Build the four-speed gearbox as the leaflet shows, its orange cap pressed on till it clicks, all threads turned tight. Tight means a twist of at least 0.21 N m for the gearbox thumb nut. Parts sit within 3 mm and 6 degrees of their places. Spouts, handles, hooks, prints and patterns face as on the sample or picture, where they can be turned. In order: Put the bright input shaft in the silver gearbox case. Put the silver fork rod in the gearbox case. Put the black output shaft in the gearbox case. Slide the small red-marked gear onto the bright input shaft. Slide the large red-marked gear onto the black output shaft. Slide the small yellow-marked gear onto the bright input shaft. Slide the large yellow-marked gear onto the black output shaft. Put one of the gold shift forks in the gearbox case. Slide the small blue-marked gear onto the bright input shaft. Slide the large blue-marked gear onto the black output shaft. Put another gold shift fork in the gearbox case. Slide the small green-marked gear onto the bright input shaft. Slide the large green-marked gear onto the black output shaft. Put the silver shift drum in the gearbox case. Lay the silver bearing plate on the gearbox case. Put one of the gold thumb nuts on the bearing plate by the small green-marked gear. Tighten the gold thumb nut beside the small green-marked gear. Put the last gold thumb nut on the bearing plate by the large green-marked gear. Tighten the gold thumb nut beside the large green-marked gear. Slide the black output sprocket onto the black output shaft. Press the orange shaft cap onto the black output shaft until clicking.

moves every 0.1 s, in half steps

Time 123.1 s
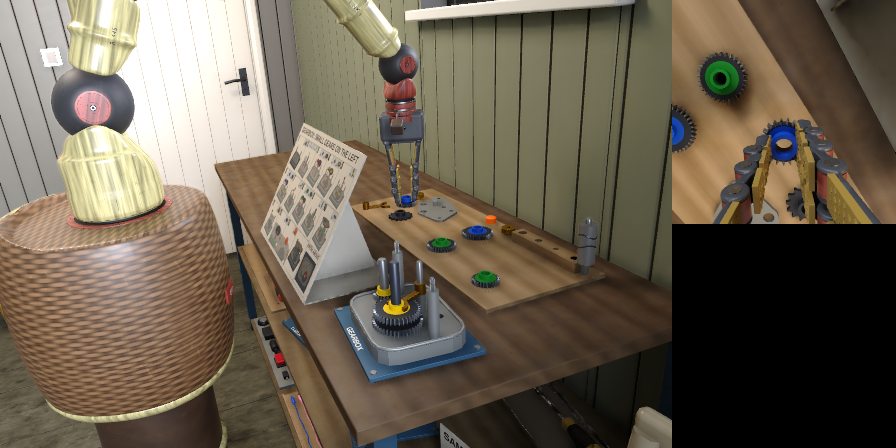C521 R532592527500600501402500520021e463447501

R511474395
R509474395498502500500
R509474395
R511474395
R513474395
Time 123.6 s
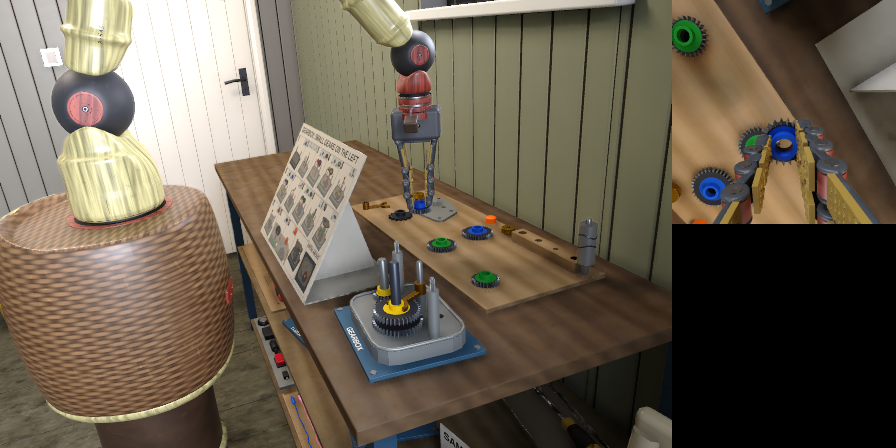C521 R536586499500600501402500521021e461443487

R511474393498502500500
R507474394
R503474396
R491474398498502500500
R475474401
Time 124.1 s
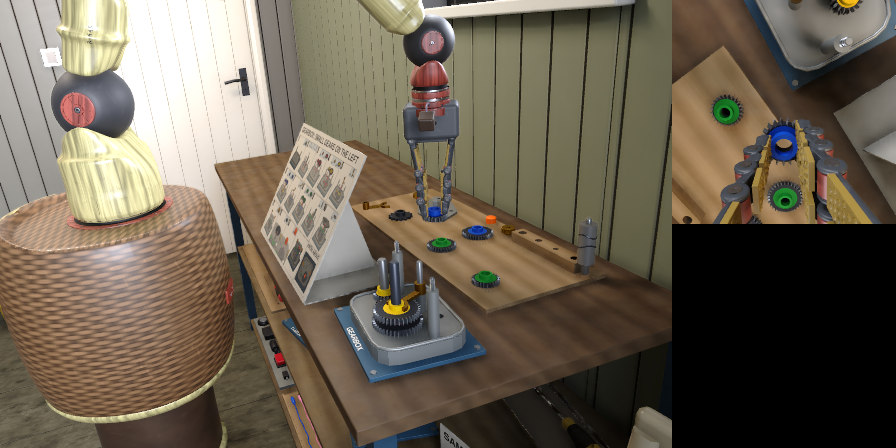C521 R537580471500600501403500523021e459439474

R453474408
R438474415498502500500
R422476428
R417484438
R419500446
